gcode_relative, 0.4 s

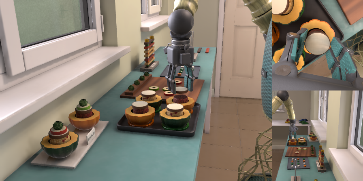R 542 170 104, 0 -1 -100, -92 -39 1, 54. Camera 571 1182 431, 12 -94 -32, -99 -12 -4

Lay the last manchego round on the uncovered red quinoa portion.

G91 G1 X0.2 Y5.8 Z-0.5 A0.0 B0.0 C0.0 S53.0
